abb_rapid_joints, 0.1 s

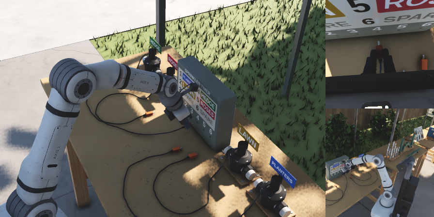R joints 1 24 100 -11 33 24, 671 -30 908, 40 -11 -91, -28 -96 0, 13. Torso joints 365. Camera -188 -801 1905, 54 56 -63, 72 -69 0
MoveAbsJ [0.6,23.5,100.4,-11.3,33.1,23.9], vmax, fine, tool0;
g_MoveTo 12.8;
Set_torso [364.9];

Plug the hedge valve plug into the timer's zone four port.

MoveAbsJ [0.7,24.7,98.9,-11.6,33.2,23.9], vmax, fine, tool0;
g_MoveTo 0.0;
